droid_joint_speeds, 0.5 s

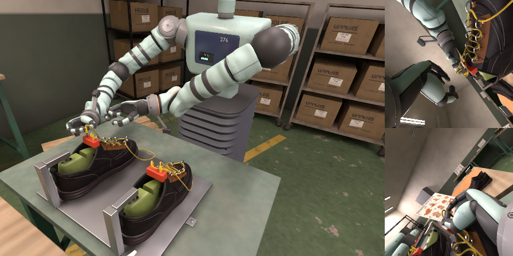R joints 41 43 -45 79 33 20 107, 625 -130 172, 24 95 17, 97 -25 -1, 0, tips 14 32 90, 16 45 91, 5 37 53. L joints 101 30 -112 96 -13 -58 72, 589 -78 198, 98 -10 -16, 10 99 -5, 6, tips 15 -26 91, 15 -53 91, 6 -36 62. Torso joints 241. Base. Camera 927 361 491, -76 -41 -50, -50 86 6

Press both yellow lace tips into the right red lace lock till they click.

[0.00, -0.02, -0.03, -0.05, -0.02, 0.05, 0.00, 1.00, -0.001, -0.005, 0.004, -0.001, 0.003, 0.005, 0.000, 0.000, 0.000, 0.00, 0.00, 0.00, 0.00, 0.00, 0.00, 0.00, 0.93, 0.000, 0.000, 0.000, 0.000, 0.000, 0.000, 0.000, 0.000, 0.000, 0.000, 0.000, 0.000, 0.000]
